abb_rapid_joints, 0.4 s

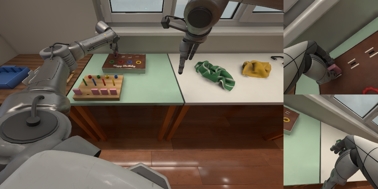R joints 106 37 -68 98 -105 93 -98, 559 54 247, 0 0 -100, 100 0 0, 104, tips 9 -10 133, 25 112 135, 7 113 135, -11 113 131. L joints 62 66 -55 63 62 -60 39, 789 600 73, 0 0 -100, -91 -41 0, 8, tips 17 -39 134, 26 -63 135, 7 -63 135, -11 -47 60. Torso joints 568. Base. Camera 127 37 485, 60 29 -74, 43 -90 0
T_ROB_R: MoveAbsJ [106.1,37.2,-68.2,97.9,-105.2,92.7,-97.6], vmax, fine, tool0;
T_ROB_R: g_MoveTo 103.7;
T_ROB_R: Set_thumb [8.8,-10.0,133.1];
T_ROB_R: Set_index [24.9,112.2,134.9];
T_ROB_R: Set_middle [6.5,112.7,135.3];
T_ROB_R: Set_ring [-11.4,113.1,131.3];
T_ROB_L: MoveAbsJ [61.8,65.5,-55.1,62.8,62.0,-59.6,39.2], vmax, fine, tool0;
T_ROB_L: g_MoveTo 7.6;
T_ROB_L: Set_thumb [16.6,-39.1,134.2];
T_ROB_L: Set_index [25.9,-62.6,135.3];
T_ROB_L: Set_middle [6.9,-63.2,135.1];
T_ROB_L: Set_ring [-10.8,-47.0,60.1];
Set_torso [568.3];
Set_base [0.0,0.0,0.0];

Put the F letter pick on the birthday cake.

T_ROB_L: MoveAbsJ [61.7,65.5,-55.1,62.8,62.0,-59.5,39.2], vmax, fine, tool0;
T_ROB_L: g_MoveTo 10.6;
T_ROB_L: Set_thumb [16.3,-37.2,133.5];
T_ROB_L: Set_index [25.8,-63.6,135.3];
T_ROB_L: Set_middle [6.9,-64.2,135.1];
Set_base [0.2,0.1,0.0];
